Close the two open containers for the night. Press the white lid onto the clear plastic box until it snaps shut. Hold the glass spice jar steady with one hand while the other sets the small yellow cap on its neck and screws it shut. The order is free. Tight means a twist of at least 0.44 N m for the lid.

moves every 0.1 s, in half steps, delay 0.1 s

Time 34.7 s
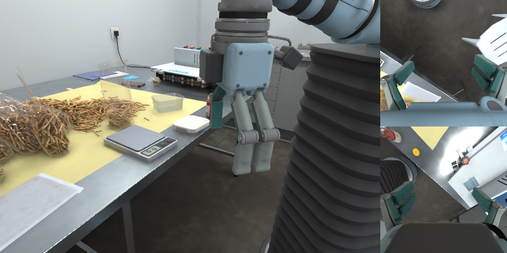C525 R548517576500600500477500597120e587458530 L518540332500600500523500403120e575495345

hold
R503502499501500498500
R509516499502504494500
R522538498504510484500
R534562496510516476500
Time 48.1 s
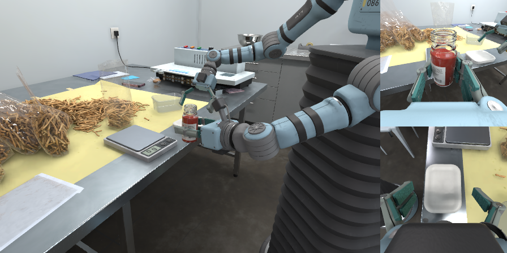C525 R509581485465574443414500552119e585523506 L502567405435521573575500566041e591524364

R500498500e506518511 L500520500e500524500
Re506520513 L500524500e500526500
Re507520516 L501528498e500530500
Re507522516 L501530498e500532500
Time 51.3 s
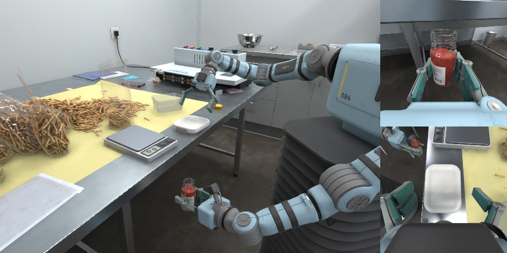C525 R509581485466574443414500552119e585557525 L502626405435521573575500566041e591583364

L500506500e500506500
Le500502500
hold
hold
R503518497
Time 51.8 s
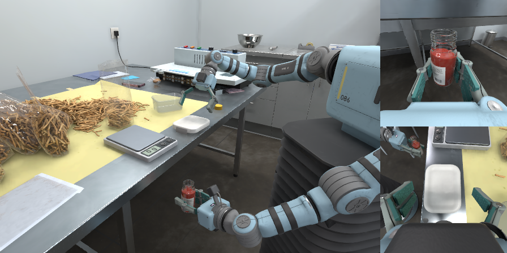C525 R509581485465574442414500552119e585558525 L502627405435521573575500566041e591585364

R503536497502502501500
R503548497
R503550499 L502498501
R503546499
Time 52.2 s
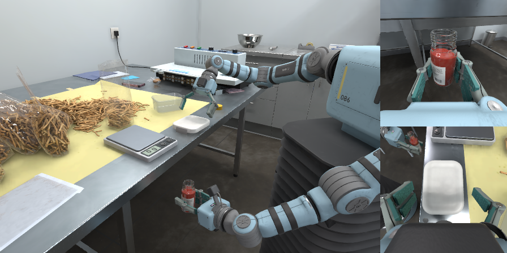C525 R509588485465574443415499552119e587559526 L502628405435521573575500566041e591585364

R503536499
R502520501501502498500
R502506501
hold
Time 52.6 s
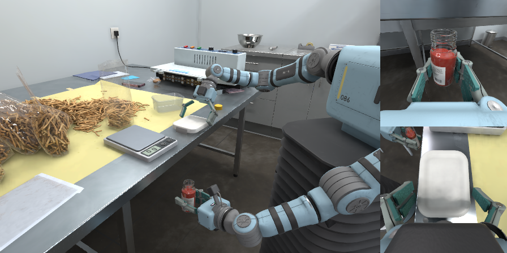C525 R509595485465575443415500553120e588563525 L502627405435521573575500566041e592585364

hold
hold
R500500500500500500470
hold
hold
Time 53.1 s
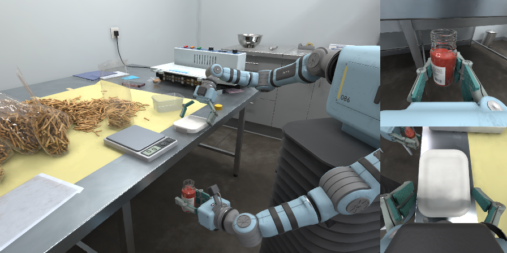C525 R509595485465575444415500553110e588563525 L502627405435521573575500566041e592585364

hold
hold
hold
R501492498
R501476498
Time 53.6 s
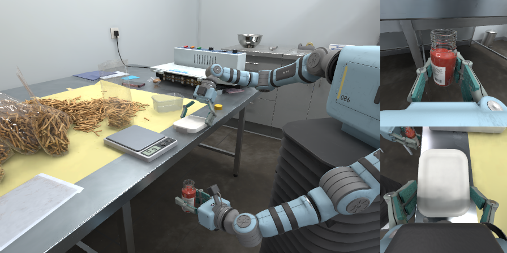C525 R509595485465575444415500553109e588563525 L502627405435521573575500566041e592585364

R500462500
R500458500
R500468500
hold
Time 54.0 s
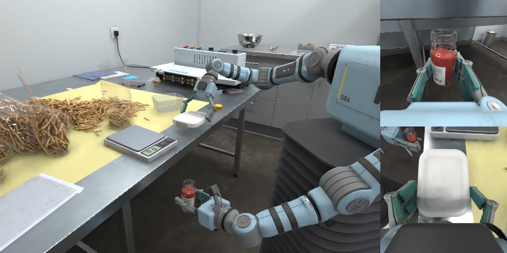C525 R509589485465575444415500553109e587560526 L502627405435521573575500566041e592585364

hold
hold
R493494512500504500500
R484486530502510501500
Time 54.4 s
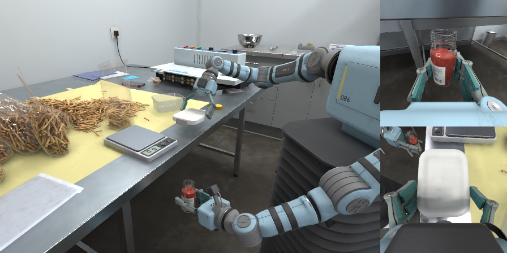C525 R509587485465575444415500553109e587559526 L502627405435521573575500566041e592585364

R471474555503518499500
R459466574504526500500
R451462588507532499500
R447460593507536499500
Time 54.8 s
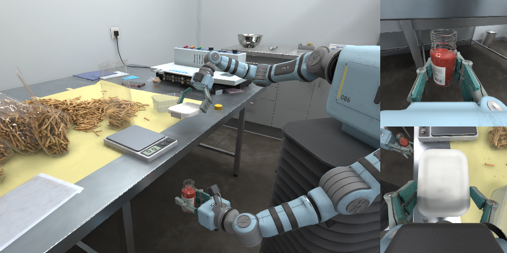C525 R504582495460576448421500562109e584556525 L502627405435521573575500566041e592585364

R445464594509538499500
R445468594508538501500
R446476597508536501500
R449484594509532499500
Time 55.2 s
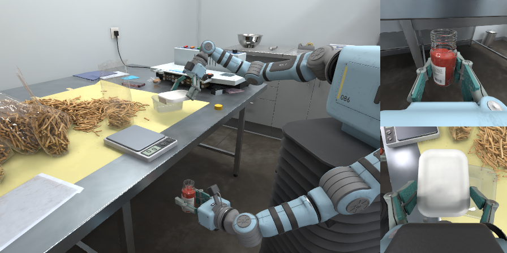C525 R493575514450578461438500579109e575553521 L502627405435521573575500566041e592585364

R461492570509526499500
R473496545509520499500
R486498524
hold
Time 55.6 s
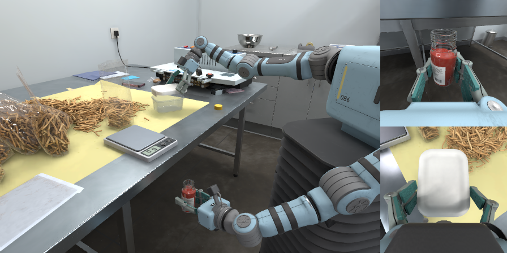C525 R485573529446579472452498588109e565545515 L502628405435521573575500566041e592585364

hold
R500500500
hold
R499504497
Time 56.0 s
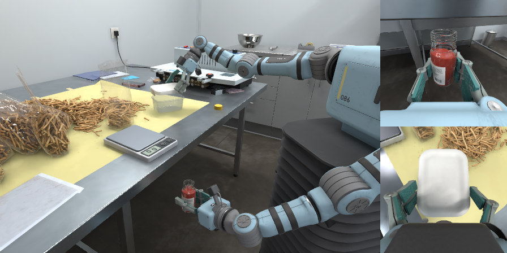C525 R484573530445580475454496589109e565544514 L502627405435521573575500566041e592585364

R499508497503500499500
R497510497
R497510497504500500500
R497510497
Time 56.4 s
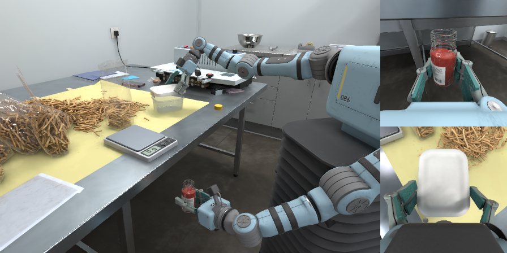C525 R483575530446581476454495589109e564546514 L502627405435521573575500566041e592585364

R499508497
R499510497503500499500
R501510498504500500500
R501510498504500500500
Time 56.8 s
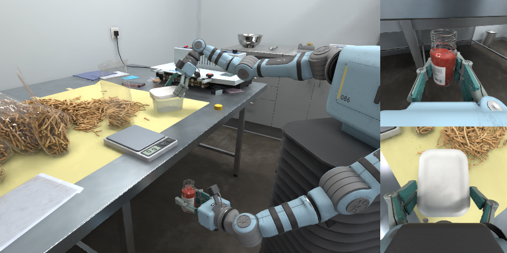C525 R483577529446581478454493588109e564547513 L502627405435521573575500566041e592585364

R502510501504500500500
R502510501
R501506503
R502502505
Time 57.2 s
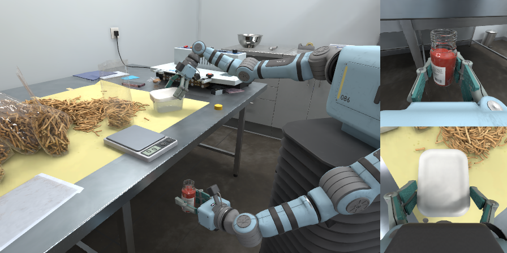C525 R483579529446582480454491588109e565549513 L502627405435521573575500566041e592585364

R503500508
R503500508
R502502505497500501500
R503506503496500500500
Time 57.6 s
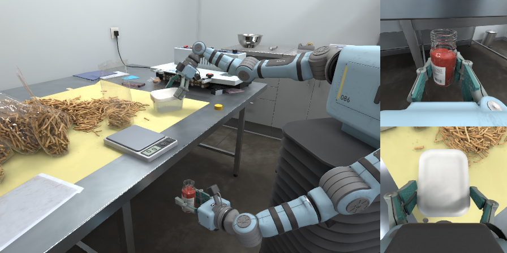C525 R484580531446582480454491588109e565548514 L502627405435521573575500566041e592585364

R503508503493500501500
R500508504490500503500
R501508503490502503500
R502508501491502501500
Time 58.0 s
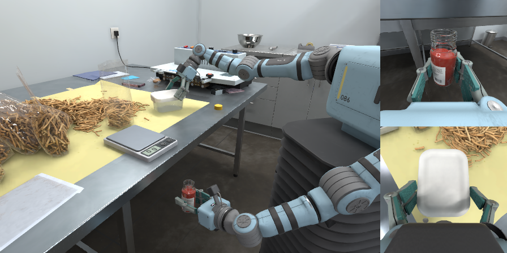C525 R484582532445579474454497589109e565547514 L502627405435521573575500566041e592585364

R502508501
R500510500
R500512500
R500514500
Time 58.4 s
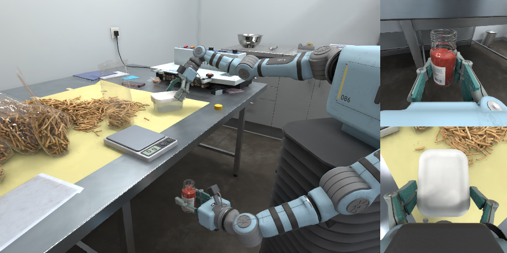C525 R484583532444578473454499589109e565547514 L502627405435521573575500566041e592585364

R500518500
R500520500
R499502502
hold
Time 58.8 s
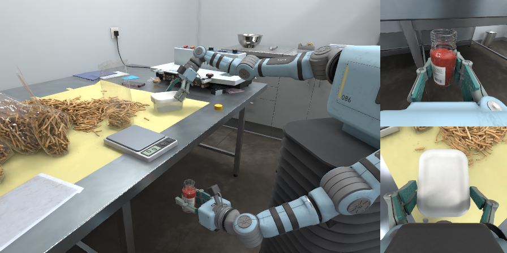C525 R484583532444578473454498589109e565547514 L502627405435521573575500566041e592585364

hold
hold
hold
hold
R500500500500500500500
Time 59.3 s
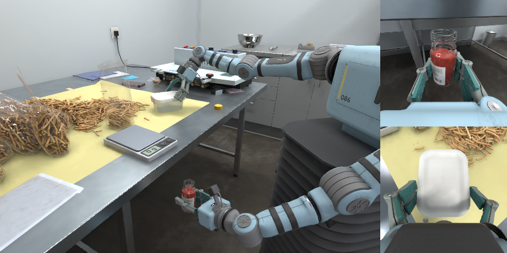C525 R484583532445579473454499589109e565546514 L502627405435521573575500566041e592585364

hold
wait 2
R500500500500500500511
hold
hold
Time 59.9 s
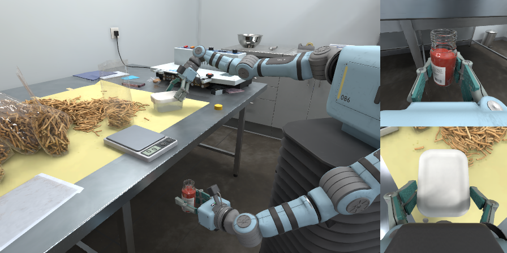C525 R484583532445579473454499589112e565546514 L502627405435521573575500566041e592585364

hold
hold
R503488499
R503474499498500499500
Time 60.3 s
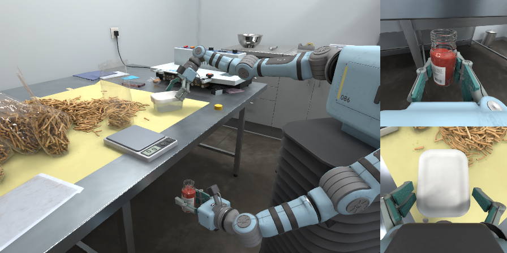C525 R484582532445579473454499589120e565546514 L502627405435521573575500566041e592585364

R503462499
R504456500498502499460
R521462502499512493460
R544472503498526484460
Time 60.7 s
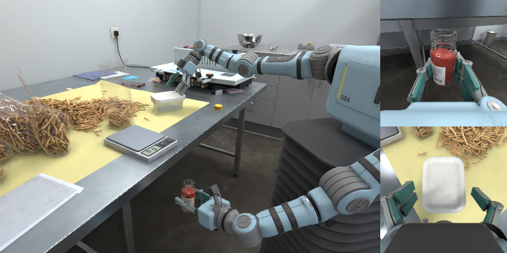C525 R484575532445579473456500590111e564543514 L502627405435521573575500566041e592585364

R570494503495542474460
R585514502493548469477
R592524501493550465500
R588524501494548467500
